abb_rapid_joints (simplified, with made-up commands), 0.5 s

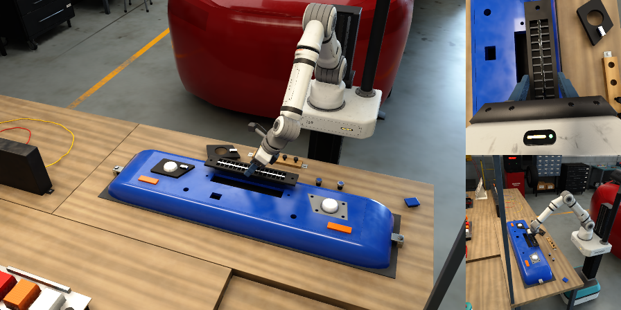R joints 4 37 101 -44 49 -63, 607 -155 120, 0 -52 -85, -100 -1 0, 55. Torso joints 544. Base. Camera 1667 212 1060, -73 -30 -62, -36 93 -2
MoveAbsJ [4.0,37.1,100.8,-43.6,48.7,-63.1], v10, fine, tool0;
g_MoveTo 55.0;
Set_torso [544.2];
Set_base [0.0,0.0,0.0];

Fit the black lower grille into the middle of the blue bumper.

MoveAbsJ [3.6,42.9,91.3,-41.3,51.9,-65.7], v100, fine, tool0;
g_MoveTo 41.7;
